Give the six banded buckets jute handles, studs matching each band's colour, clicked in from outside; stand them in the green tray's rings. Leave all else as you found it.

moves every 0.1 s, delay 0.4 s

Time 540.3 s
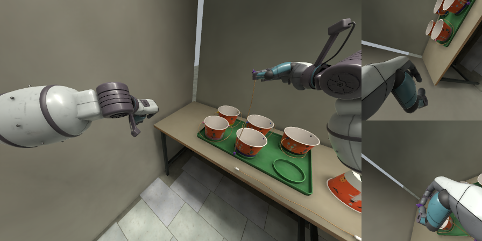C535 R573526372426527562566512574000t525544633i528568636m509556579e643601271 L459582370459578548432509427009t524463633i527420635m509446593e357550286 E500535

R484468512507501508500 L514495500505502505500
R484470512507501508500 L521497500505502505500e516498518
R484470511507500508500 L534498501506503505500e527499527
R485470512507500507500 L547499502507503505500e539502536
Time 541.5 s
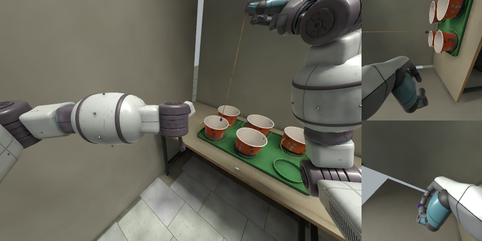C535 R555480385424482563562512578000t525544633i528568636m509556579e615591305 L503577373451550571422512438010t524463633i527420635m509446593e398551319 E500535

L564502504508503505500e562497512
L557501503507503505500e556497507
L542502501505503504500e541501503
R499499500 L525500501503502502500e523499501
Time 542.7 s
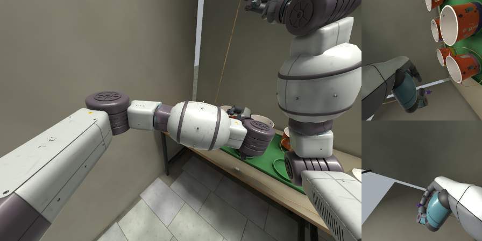C535 R551473388426475562561512578000t525544633i528568636m509556579e609590309 L555577376451526583416512447010t524463633i527420635m509446593e447550331 E500535

hold
hold
hold
hold
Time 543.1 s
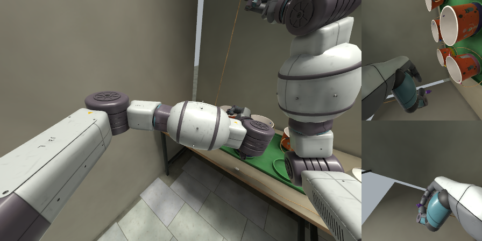C535 R551473388426474562561512578000t525544633i528568636m509556579e609590309 L555578376451526583416512447010t524463633i527420635m509446593e447550331 E500535

hold
hold
hold
hold
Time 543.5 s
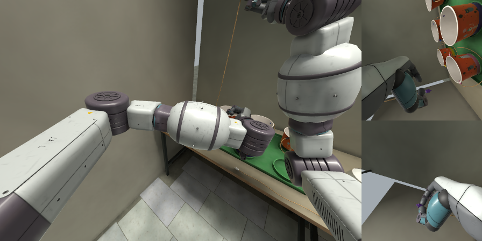C535 R551473388426474562561512578000t525544633i528568636m509556579e609590309 L555578376451526583416512447010t524463633i527420635m509446593e447550331 E500535

hold
hold
hold
hold
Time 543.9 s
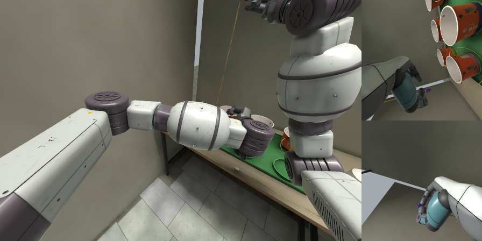C535 R551473388426474562561512578000t525544633i528568636m509556579e609590309 L555578376451526583416512447010t524463633i527420635m509446593e447550331 E500535

hold
hold
hold
hold
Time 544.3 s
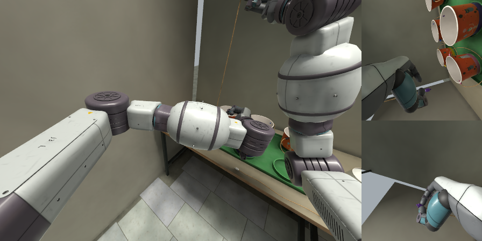C535 R551473388426474562561512578000t525544633i528568636m509556579e609590309 L555578376451526583416512447010t524463633i527420635m509446593e447550331 E500535

hold
hold
hold
L498501505
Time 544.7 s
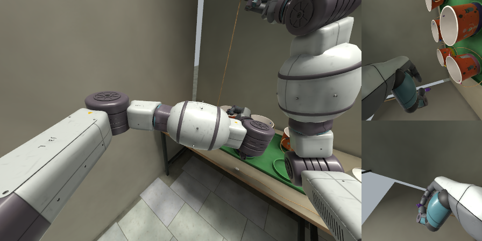C535 R551473388426474562561512578000t525544633i528568636m509556579e609590309 L555578376451526583416512447010t524463633i527420635m509446593e447550331 E500535

L494502511
L490503518501500500500
L489504521e487499500
L491504520e489498500
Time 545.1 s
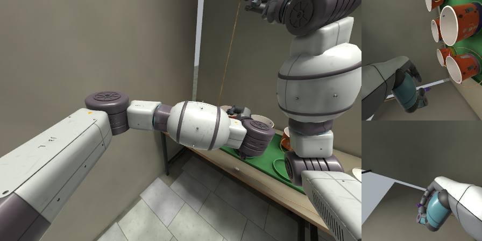C535 R551473388426474562561512578000t525544633i528568636m509556579e609590309 L555578377451526583416512447010t524463633i527420635m509446593e447551331 E500535

Rt503509495 L494502516
L497501512
L498501508
L499501504
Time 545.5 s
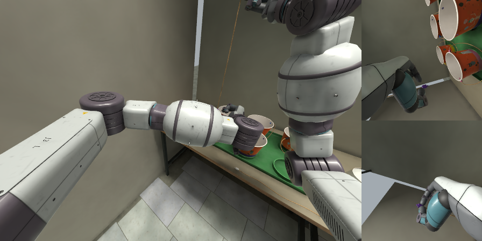C535 R551472388426475562561513578000t525544633i528568636m509556579e609590309 L551579384451525583416512447010t524463633i527420635m509446593e443550331 E500535

hold
hold
hold
hold
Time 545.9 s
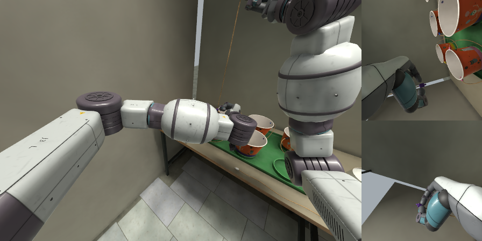C535 R551472388426474562561512578000t526544633i528568635m509556579e609590309 L550579388451525584416512447010t524463633i527420635m509446593e441551331 E500535

hold
hold
hold
hold
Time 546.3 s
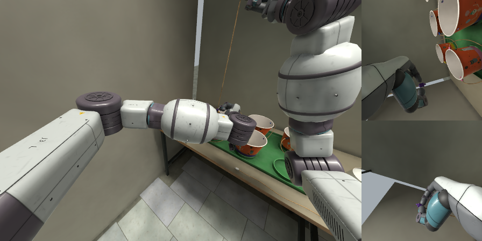C535 R551472388426474562561512578000t526544633i528568635m509556579e609590309 L550579388451525584416512447010t524463633i527420635m509446593e441551331 E500535

hold
L501499500t500499500i500501500
L502498500t500495500i500505500
hold
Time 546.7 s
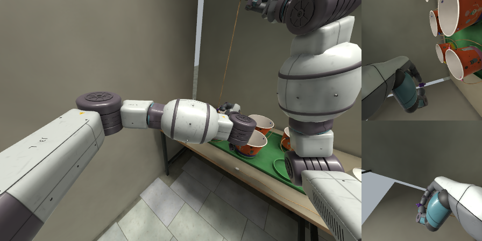C535 R551472388426474562561512578000t526544633i528568635m509556579e609590309 L550579388451525584416512447010t524463633i527420635m509446593e441551331 E500535

Li500505500
Lt500498500i501505500
L500500500t500498500i501505500
Lt500498500i501505500
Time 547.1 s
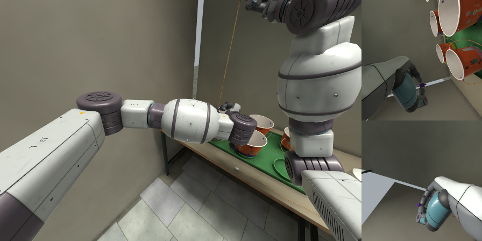C535 R551472388426474562561512578000t526544633i528568635m509556579e609590309 L550579388451525584416512447004t524460633i526424635m509446593e442550331 E500535

Lt499497500i500505500
Lt500496500i500505500
Lt500499499i500501499
Rt501508496 Lt501496498i501504497m500500498
